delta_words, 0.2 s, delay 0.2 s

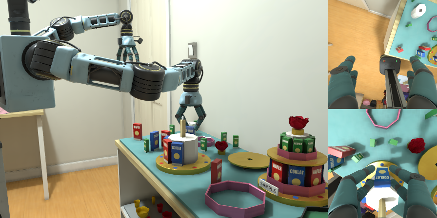R 101 262 1078, 0 100 0, 93 0 -37, 28, tips 19 -23 131, 19 22 131, -19 24 131, -19 -25 131. L -180 27 1438, 0 100 0, 63 0 -78, 112, tips 19 66 131, 19 -66 131, -19 -66 131, -19 66 131. Base. Camera 398, 0 18 98, 100 2 0

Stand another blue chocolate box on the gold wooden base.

R down 3 near 1 tipaway 0 open 1t500500500i500501500m500487496r500513497 L right 0 tipaway 0 B500500500
